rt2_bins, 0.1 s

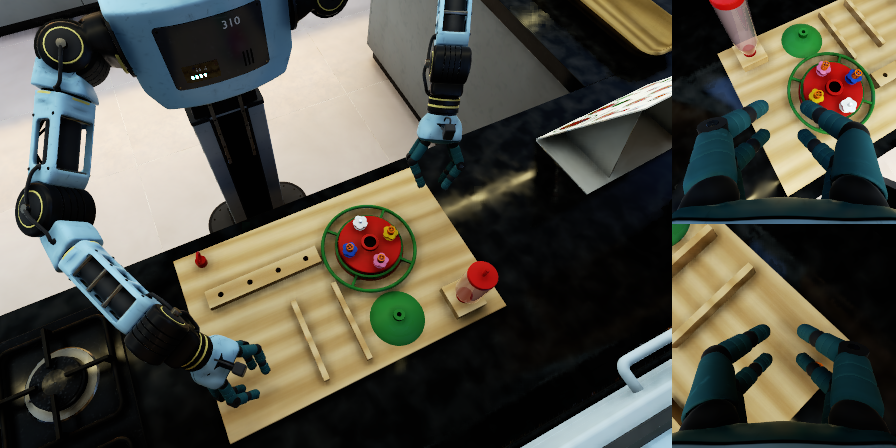R 655 -170 68, 38 38 -84, 71 -71 0, 27, tips 19 -22 131, 19 21 131, -19 22 131, -19 -22 131. L 463 309 163, 55 -31 -77, -49 -87 0, 32, tips 19 24 131, 19 -24 131, -19 -24 131, -19 24 131. Base. Camera 805 -77 880, -41 20 -89, 42 91 1

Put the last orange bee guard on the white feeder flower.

0 131 122 125 128 129 124 192 128 128 128 128 128 128 128 128 128 128 128 128 128 128 128 128 128 128 182 128 128 128 128 128 128 128 128 128 128 128 128 128 128 128
